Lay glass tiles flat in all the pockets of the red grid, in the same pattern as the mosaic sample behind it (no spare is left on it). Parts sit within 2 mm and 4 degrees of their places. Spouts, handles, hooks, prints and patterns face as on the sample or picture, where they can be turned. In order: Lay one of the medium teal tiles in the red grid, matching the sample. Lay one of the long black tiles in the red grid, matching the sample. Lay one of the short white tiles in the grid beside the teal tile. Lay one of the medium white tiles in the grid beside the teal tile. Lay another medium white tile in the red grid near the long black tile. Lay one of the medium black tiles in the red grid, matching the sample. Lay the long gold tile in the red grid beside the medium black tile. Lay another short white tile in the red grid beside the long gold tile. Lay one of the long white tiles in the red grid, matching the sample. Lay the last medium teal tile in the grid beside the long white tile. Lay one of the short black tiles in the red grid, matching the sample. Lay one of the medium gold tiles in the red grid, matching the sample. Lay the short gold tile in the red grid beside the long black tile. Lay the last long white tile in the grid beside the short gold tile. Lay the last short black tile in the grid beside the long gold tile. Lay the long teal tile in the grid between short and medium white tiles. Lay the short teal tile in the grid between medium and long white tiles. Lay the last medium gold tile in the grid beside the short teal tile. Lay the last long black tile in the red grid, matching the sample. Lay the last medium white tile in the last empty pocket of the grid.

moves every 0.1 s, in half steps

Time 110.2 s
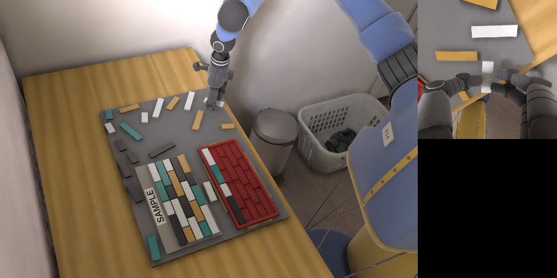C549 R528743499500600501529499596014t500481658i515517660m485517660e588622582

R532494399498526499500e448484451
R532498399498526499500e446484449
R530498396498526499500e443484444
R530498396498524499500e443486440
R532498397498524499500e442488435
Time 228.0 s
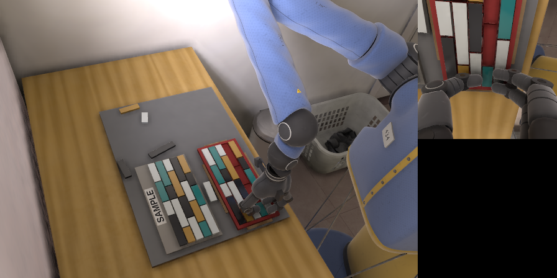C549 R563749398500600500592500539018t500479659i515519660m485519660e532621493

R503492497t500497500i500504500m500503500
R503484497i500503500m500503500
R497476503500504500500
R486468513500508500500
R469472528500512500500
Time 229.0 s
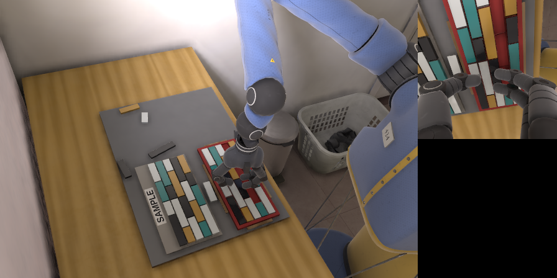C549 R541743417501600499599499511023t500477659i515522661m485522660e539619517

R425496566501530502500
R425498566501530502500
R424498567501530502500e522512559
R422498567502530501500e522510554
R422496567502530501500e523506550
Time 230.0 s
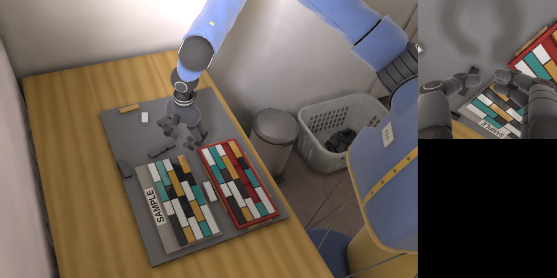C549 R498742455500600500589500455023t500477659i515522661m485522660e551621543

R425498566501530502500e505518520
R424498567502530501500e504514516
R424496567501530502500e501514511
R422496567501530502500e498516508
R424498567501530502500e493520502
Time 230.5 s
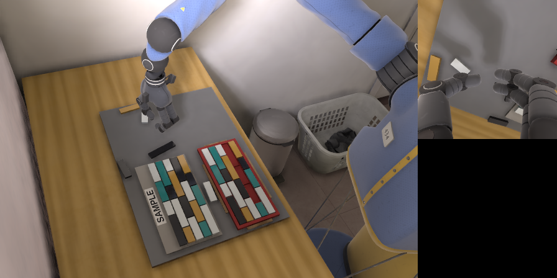C549 R477742475501600500573499431023t500477659i515522661m485522660e552624547

R425500566501530502500e490520497
R426504562501530502500e487522494
R428508560501528502500e482524489
R439512553501524502500
R453514540501518502500
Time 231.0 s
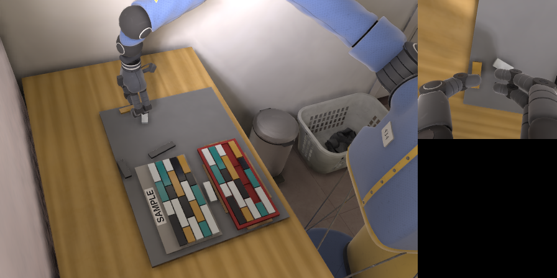C549 R458745492500600500553499415023t500477659i515522661m485522660e549629545

R469512528501512502500
R483506516502508501500
R493502504
hold
R503498497499500502500
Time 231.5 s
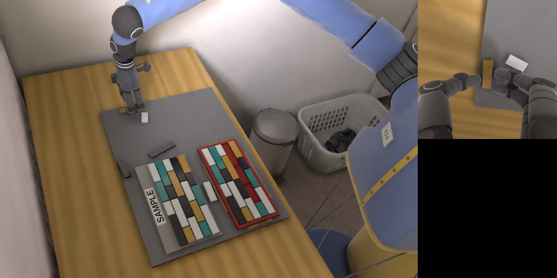C549 R454747495500600500549500413023t500477659i515522661m485522660e547632544

hold
hold
R501496498
hold
hold
hold
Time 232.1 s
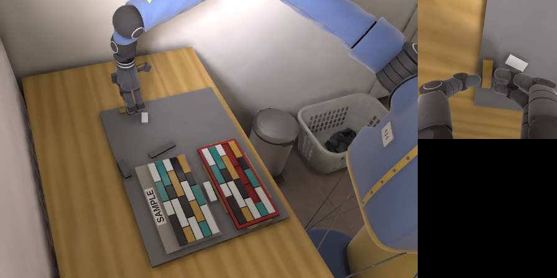C549 R454747495500600500549500413023t500477659i515522661m485522660e548632544

R501506498
R499514496
R501516496
R501510498t500506500i500495500m500495500
R502506499
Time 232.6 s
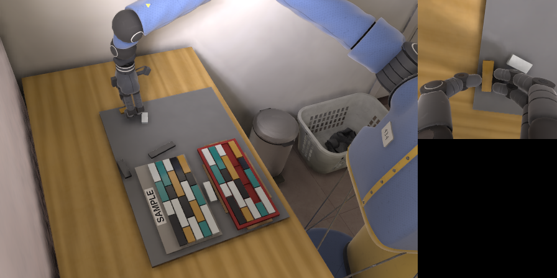C549 R453751495500600500549500413018t500479659i515520661m485520660e547634544

Rt500506500i500494500m500495500
Rt500500499i500494500m500494500
Ri500499499m500499499
R501498498t500502498i500498498m500498498
Rt500505497i500498498
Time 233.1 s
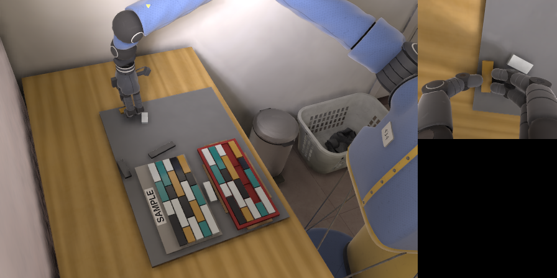C549 R453752495500600500549500413014t500480659i515517660m485517660e547634544

Rm500498499
R503488497i500497499m500497499
R506478495
R514468489500494500500
R526464481500490500500i500496498e506480500
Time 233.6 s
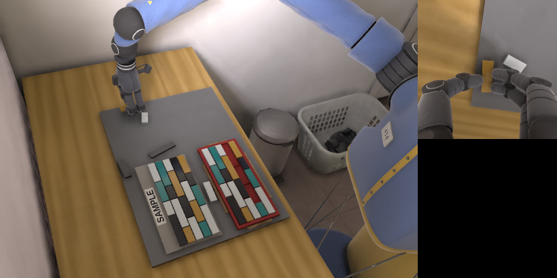C549 R454748494500600500550500414014t500481658i515517660m485517660e548632544

R546466465502482501500e512474503
R562474451502476501500e512480508
R573480442500472500500e512484510
R581488436499468498500e510486507
R584492435499466498500e507490504
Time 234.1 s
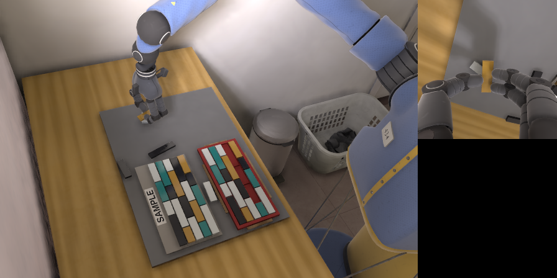C549 R473742479499600500571501430014t500481658i515517660m485517660e552625547

R584496433501466498500e506490502
R584498435501466498500e502492499
R584498433499466498500e501492496
R584498433499468498500
R584498435499468498500
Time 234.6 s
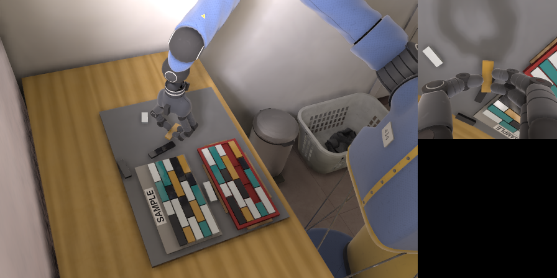C549 R495742461499600500589501455014t500481658i515517660m485517660e553621547

R582498434499466498500
R584498433501466498500e491488481
R584498435501468498500e489486474
R584496435499466498500e488490471
R582498434499466498500e486492469
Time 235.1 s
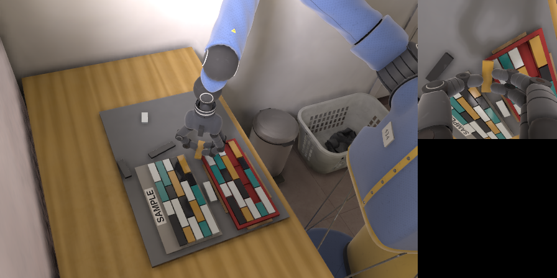C549 R518742444500600500599500486014t500481658i515517660m485517660e551617540

R584498435498468499500e485492464
R584498435500468500500
R582498434501466498500
R582500434499466498500
R582504434499468498500e478494446
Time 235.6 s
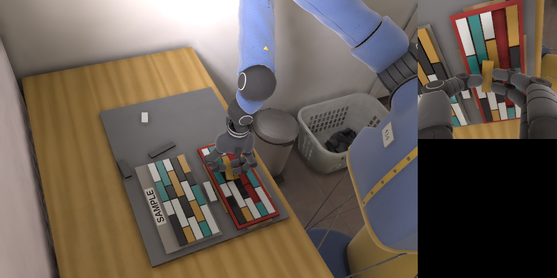C549 R540743426499600500599501517014t500481658i515517660m485517660e545614526

R579508437501468498500e476492439
R573510442501470498500e476500439
R560512453498478499500e480508453
R546514465498484499500
R529512479499488498500
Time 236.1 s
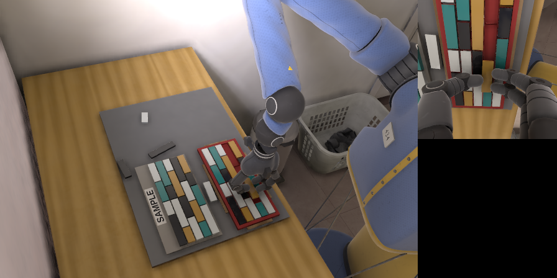C549 R556746414500600500592500539014t500481658i515517660m485517660e540613509

R516508488
R508502494500498500500
hold
R501496496
hold
hold
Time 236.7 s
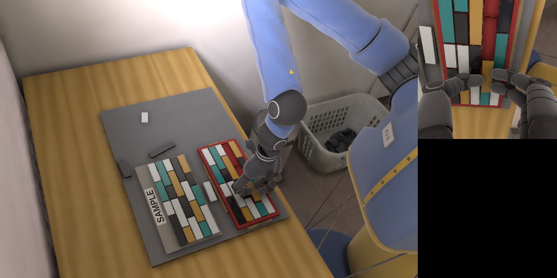C549 R557747412500600500592500540014t500481658i515517660m485517660e539614507

hold
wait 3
R501502498
R501504498
R501506498500502500500
R501504498
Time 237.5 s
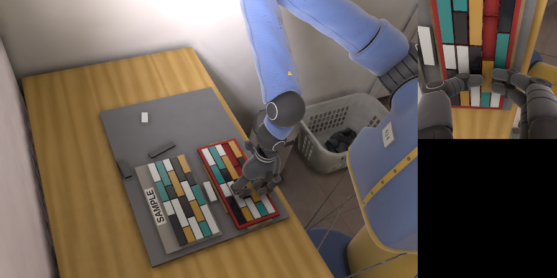C549 R557749412500600500592500539014t500481658i515517660m485517660e538615507

R502502499
R503502497
Rt500504499m500496498
hold
hold
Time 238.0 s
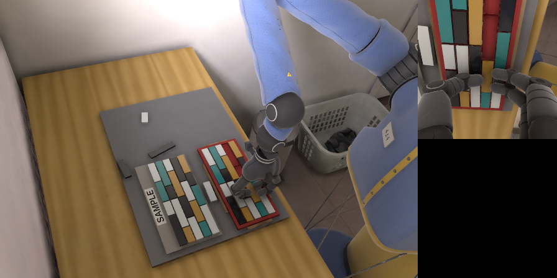C549 R557749412500600500592500539014t500481659i515517660m485517660e538615507

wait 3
Rt500502499i500498499m500498499
Rt500500499i500499500m500499500
Rt500498500i500502500m500502500
hold
Ri500503500
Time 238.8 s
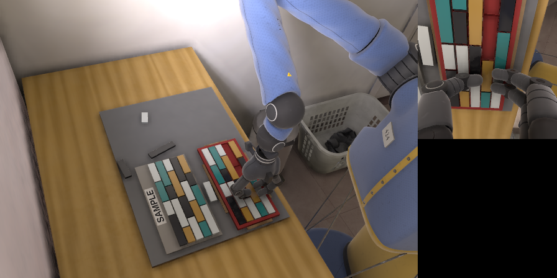C549 R557749412500600500592500539016t500479659i515518660m485518660e538615507

hold
R502494499t500496500i500504500m500504500
R502486499
R496476501500502500500
R486468504500506500500t500499500
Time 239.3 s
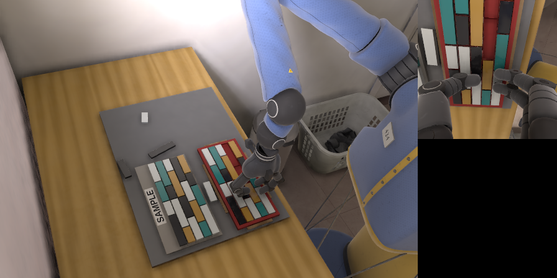C549 R556746413500600500592500538024t500475659i515522660m485522660e539614508

R473470513501514498500
R460484522501522498500t500501500e514496537
R446494528501528498500
R437498532502534499500
R434498533502536499500
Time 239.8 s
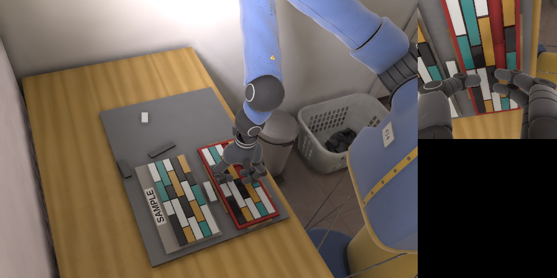C549 R542743420502600501599498514024t500476659i515522660m485522660e542613518

R436498533501534498500
R436498533501534498500e510514543
R434498533501536498500e509512534
R434496533500536500500e509512532
R434498533500534500500
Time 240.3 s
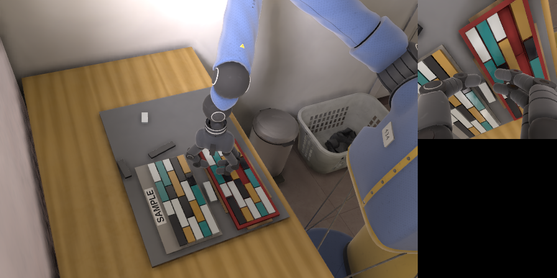C549 R523743430505600499598495481024t500476659i515522660m485522660e545617528

R434498535501534498500
R434498535501536498500
R434496533500536500500
R434496533500534500500
R436500533500534500500e502514515
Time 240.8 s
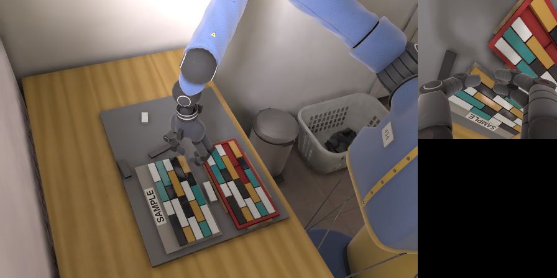C549 R505743440507600496586492450024t500476659i515522660m485522660e546622535

R436502533500534500500
R436504533500534500500
R439508532498532499500
R446512528498528499500
R460514522500522500500
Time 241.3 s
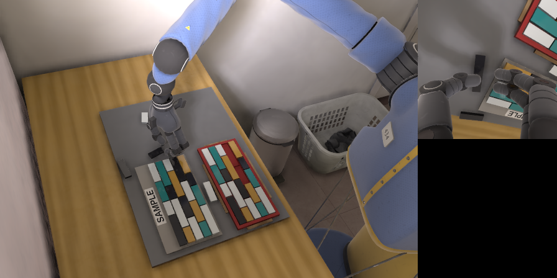C549 R488746449507599493567490427024t500476659i515522660m485522660e546627538

R474512511502516501500
R486508504499510502500
R496504501499504502500e498506499
R500500500e499496496
Re499500498
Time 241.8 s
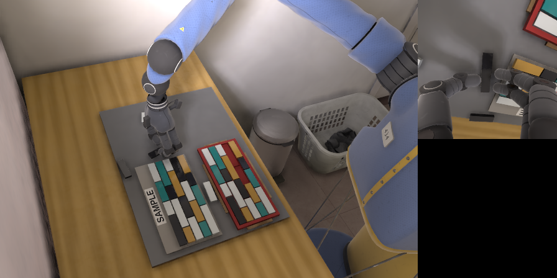C549 R485748451507599492563490423024t500476659i515522660m485522660e545629538

hold
hold
R502496499
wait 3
R502506499
R504514501
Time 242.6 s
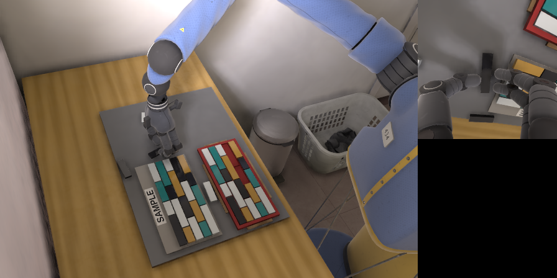C549 R485749451506599492563490423024t500476659i515522660m485522660e545629538

R504514501500502500500
R502510499t500504500i500495500m500496500
R503506497t500505500m500495500
Ri500495500m500495500
Rt500504500i500495500m500495500
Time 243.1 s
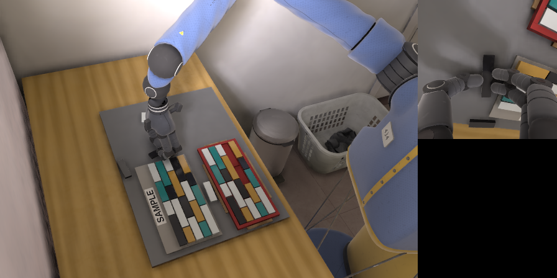C549 R485752451506599492562490422015t500480659i515518660m485518660e544631539

Rt500498500i500499500m500499500
R501498498t500500498i500499499m500499499
Rt500502497i500498498m500498498
hold
Rt500503499i500497499m500497499
R502492499
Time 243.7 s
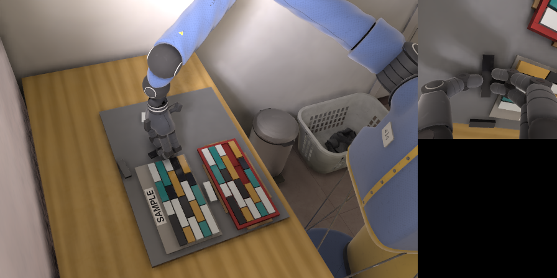C549 R485752451506599492562490422014t500480658i515517660m485517660e544631539

R502484499t500504499i500496499m500496499
R507474498502496501500
R513468498502492501500
R524466497502486501500
R536470498502478501500
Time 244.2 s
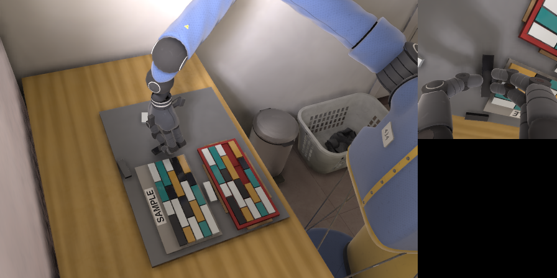C549 R489745451506600494568491428014t500480659i515517660m485517660e546628539

R544476498501472502500
R551484498501468502500e513478506
R555490497502466501500
R556492495502464501500
R554494495502464501500
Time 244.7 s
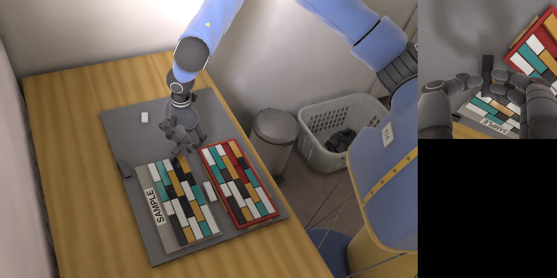C549 R502742450506600497588494453014t500480659i515517660m485517660e550622541

R555496497502464501500
R555498497501464502500
R556498495501466502500e510488507
R556496495502466501500e509486505
R555496497500464500500e510490509
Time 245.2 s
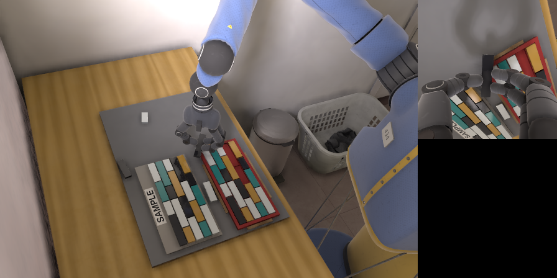C549 R517742450504600500599496484014t500480659i515517660m485517660e553618543

R555498497499464502500
R555498497499464502500
R555500497500464500500
R555502497499466502500
R554504495499466502500e507496506
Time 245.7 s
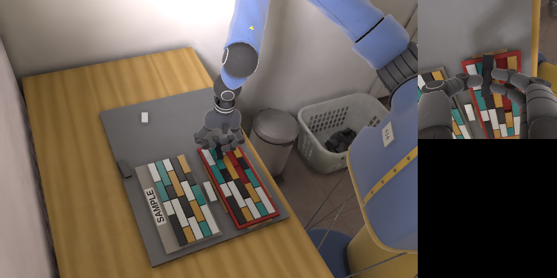C549 R532743450501600500598499518014t500480659i515517660m485517660e555616546

R553508497499468502500e507496504
R545512496500472500500e503504505
R536514498500478500500e498512506
R525512499500484500500
R515508498500490500500
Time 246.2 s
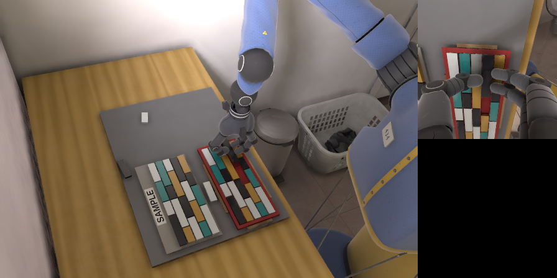C549 R541747449500600501592500539014t500480659i515517660m485517660e555616546

R509504498
R505500497
hold
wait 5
R501500498
R499502498
